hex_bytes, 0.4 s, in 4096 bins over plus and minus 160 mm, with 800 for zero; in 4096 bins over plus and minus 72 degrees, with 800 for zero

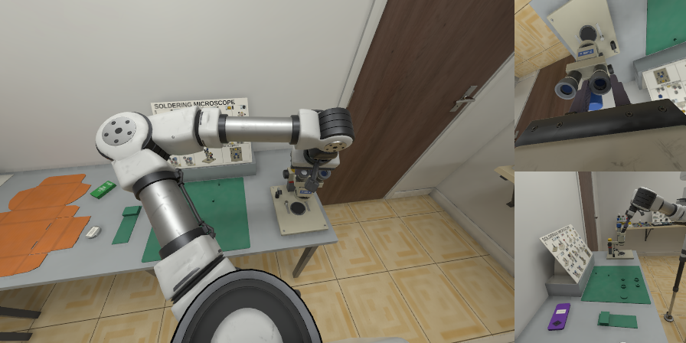R 147 379 371, 3 91 42, -100 0 6, 35. Base. Camera 678, 0 72 70, 100 0 0

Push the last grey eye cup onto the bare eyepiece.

8097F7858800800800FFF800800800
